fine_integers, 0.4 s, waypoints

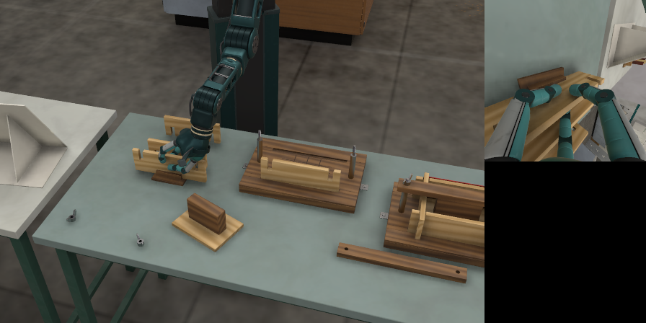R 393 -385 66, -40 -58 -71, -76 -23 61, 17, tips 0 -16 152, 14 8 152, -15 9 153. Base. Camera 1703 -528 1133, -74 21 -64, 29 96 -3
39324,-38484,6618,19970,-12493,-386,1690,0,-1625,15250,1430,825,15206,-1514,874,15298,0,0,0

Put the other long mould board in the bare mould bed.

39321,-38494,6587,19968,-12491,-386,1480,0,875,13750,-1575,-881,12922,1801,-1035,12671,-11,0,2
